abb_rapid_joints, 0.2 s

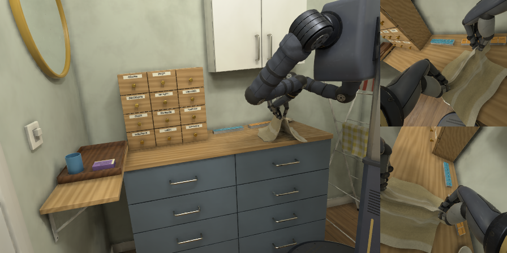R joints 20 16 -7 93 41 -83 -29, 541 -192 91, -9 4 -100, 75 66 -5, 3, tips 12 30 125, 20 48 125, 3 48 126, -12 48 122, -28 49 109. L joints 47 3 -88 100 11 -103 118, 418 -95 94, 6 -21 -98, -90 -44 4, 2, tips 16 -32 125, 17 -49 125, 4 -48 124, -12 -47 121, -28 -48 109. Torso joints 882. Base. Camera -419 1021 419, 83 -50 -25, -54 -84 -9
T_ROB_R: MoveAbsJ [19.6,16.4,-7.4,93.0,40.7,-82.8,-28.5], vmax, fine, tool0;
T_ROB_R: g_MoveTo 3.0;
T_ROB_R: Set_thumb [11.8,30.2,124.6];
T_ROB_R: Set_index [19.7,48.1,124.8];
T_ROB_R: Set_middle [2.9,48.3,125.8];
T_ROB_R: Set_ring [-12.5,47.5,121.6];
T_ROB_R: Set_little [-27.8,48.6,109.4];
T_ROB_L: MoveAbsJ [46.9,3.3,-88.1,100.0,11.0,-102.6,118.0], vmax, fine, tool0;
T_ROB_L: g_MoveTo 1.5;
T_ROB_L: Set_thumb [16.2,-32.1,125.0];
T_ROB_L: Set_index [17.0,-49.5,125.0];
T_ROB_L: Set_middle [3.8,-47.8,123.7];
T_ROB_L: Set_ring [-11.7,-46.6,120.9];
T_ROB_L: Set_little [-27.9,-48.5,109.4];
Set_torso [881.8];
Set_base [0.0,0.0,0.0];

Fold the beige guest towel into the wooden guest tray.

T_ROB_R: MoveAbsJ [17.8,16.8,-6.2,99.7,35.9,-85.2,-20.2], vmax, fine, tool0;
T_ROB_R: g_MoveTo 0.0;
T_ROB_R: Set_thumb [17.3,55.2,116.6];
T_ROB_R: Set_index [19.3,36.2,120.0];
T_ROB_R: Set_middle [4.4,41.6,122.1];
T_ROB_R: Set_ring [-12.3,47.4,121.3];
T_ROB_R: Set_little [-27.7,48.6,109.4];
T_ROB_L: MoveAbsJ [49.4,6.0,-87.5,104.5,13.9,-99.4,112.6], vmax, fine, tool0;
T_ROB_L: g_MoveTo 0.0;
T_ROB_L: Set_thumb [17.5,-56.0,116.5];
T_ROB_L: Set_index [19.2,-36.1,120.0];
T_ROB_L: Set_middle [4.3,-45.5,122.3];
T_ROB_L: Set_ring [-11.7,-46.5,120.8];
T_ROB_L: Set_little [-27.8,-48.4,109.4];
